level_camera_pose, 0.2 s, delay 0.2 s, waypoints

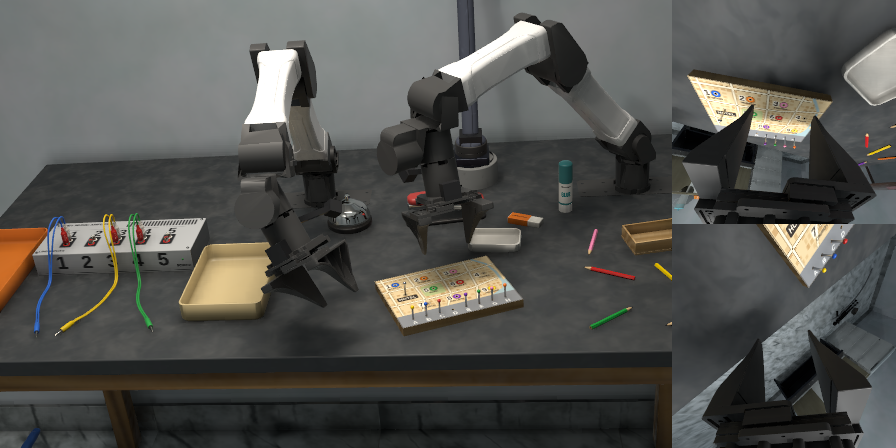R -84 797 1282, 41 83 -38, 82 -52 -25, 60. L 96 816 1439, 10 95 -29, 96 -2 26, 75. Camera 1675, -5 47 88, 99 11 0
R479699571541583462582448475060 L524704610510595471596498526075

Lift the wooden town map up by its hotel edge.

R481700567544579458578443475060 L516708612512594469596498529075
